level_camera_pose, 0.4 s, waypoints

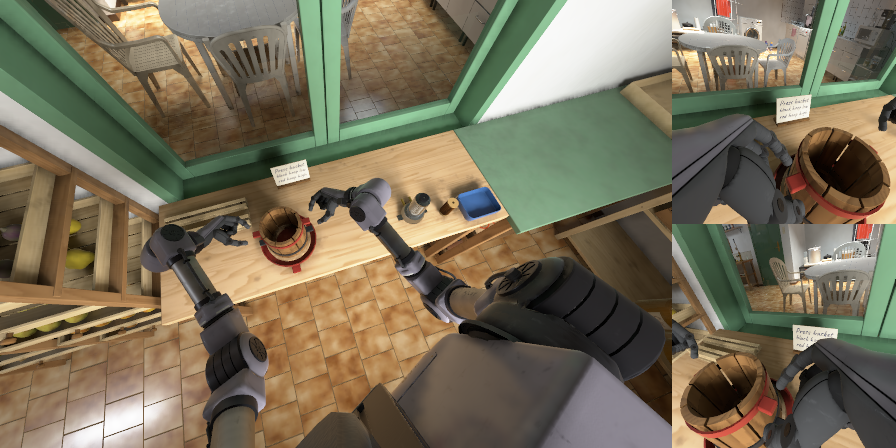R -63 679 309, -56 73 -40, -45 14 88, 25, tips 15 19 124, 23 74 125, 5 44 74, -11 40 66, -27 38 59. L -294 684 240, 66 75 -2, 15 -15 -98, 25, tips 15 -19 124, 23 -74 125, 5 -43 74, -11 -40 66, -27 -38 59. Base. Head -41 68. Camera 877, 0 93 37, 100 0 0
R484670327444573460455514588025t500500500i500500500m500500500r500500500l500500500 L427671310566575498515485402025t500500500i500500500m500500500r500500500l500500500 B500500500 E500500

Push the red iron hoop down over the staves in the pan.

R500659322444572459455515588024i501501500r500501500 L424659299567575498514485402025t500501500i500501500
